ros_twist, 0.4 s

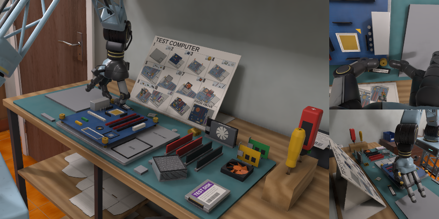R 629 434 43, -1 7 -100, -17 98 7, 24, tips 0 -25 158, 30 124 157, 0 22 160, -30 124 158. Base. Camera 79 -598 514, 57 72 -39, 80 -59 8

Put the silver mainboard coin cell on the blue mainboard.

twist: {linear: {x: 0.009, y: -0.018, z: 0.049}, angular: {x: 0.00, y: 0.00, z: 0.00}}
gripper: {position: 0.024}
thumb: {thumb_x: 0.000, thumb_y: 0.000, thumb_z: 0.000}
index: {index_x: 0.000, index_y: 0.000, index_z: 0.000}
middle: {middle_x: 0.000, middle_y: 0.000, middle_z: 0.000}
ring: {ring_x: 0.000, ring_y: 0.000, ring_z: 0.000}
cmd_vel: {linear: {x: 0.000, y: 0.000}, angular: {z: 0.000}}
